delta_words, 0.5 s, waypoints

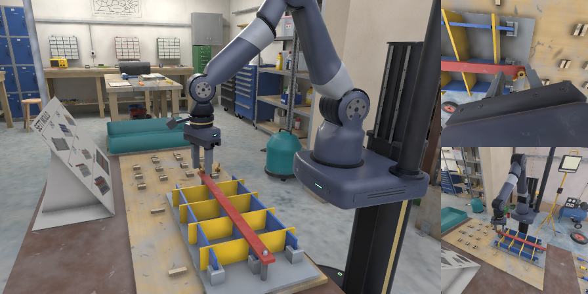R -50 329 786, 0 100 -1, -66 1 75, 45. Base. Camera 434, 0 32 95, 100 -1 0

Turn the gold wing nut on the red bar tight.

R right 40 away 11 tipaway 0 open 1 B500500500
